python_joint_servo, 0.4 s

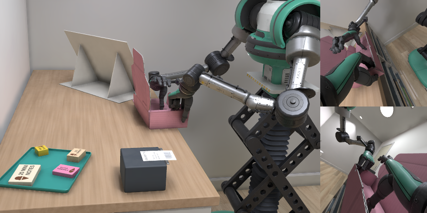R joints 24 26 -32 77 126 -70 -96, 428 -12 929, -2 81 -58, -2 58 81, 96, tips 12 -37 105, 21 130 107, 4 130 108, -13 131 104, -31 125 83. L joints 18 40 -30 114 68 -73 -41, 376 97 899, 2 -2 -100, -18 98 -3, 10, tips 14 -34 124, 23 -59 124, 6 -59 124, -10 -43 54, -22 -42 51. Torso joints 334. Base. Camera 652 1472 1403, -13 -94 -31, -99 12 5
right.servo_j([0.416, 0.447, -0.553, 1.342, 2.193, -1.226, -1.678])
right.gripper.move(0.096)
right.move_thumb(0.012, -0.037, 0.105)
right.move_index(0.021, 0.130, 0.107)
right.move_middle(0.004, 0.130, 0.108)
right.move_ring(-0.013, 0.131, 0.104)
right.move_little(-0.031, 0.125, 0.083)
left.servo_j([0.306, 0.699, -0.529, 1.995, 1.179, -1.271, -0.720])
left.gripper.move(0.010)
left.move_thumb(0.014, -0.034, 0.124)
left.move_index(0.023, -0.059, 0.124)
left.move_middle(0.006, -0.059, 0.124)
left.move_ring(-0.010, -0.043, 0.054)
left.move_little(-0.022, -0.042, 0.051)
torso.move(0.334)
base.move(0.000, 0.000, 0.000)

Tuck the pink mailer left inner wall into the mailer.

right.servo_j([0.413, 0.411, -0.546, 1.273, 2.222, -1.263, -1.726])
right.move_thumb(0.014, -0.041, 0.103)
right.move_middle(0.004, 0.131, 0.108)
right.move_ring(-0.013, 0.131, 0.105)
left.servo_j([0.351, 0.691, -0.565, 1.989, 1.149, -1.328, -0.694])
left.gripper.move(0.000)
left.move_thumb(0.018, -0.063, 0.112)
left.move_index(0.021, -0.048, 0.120)
left.move_middle(0.006, -0.048, 0.119)
left.move_ring(-0.010, -0.042, 0.059)
left.move_little(-0.021, -0.041, 0.052)
torso.move(0.332)
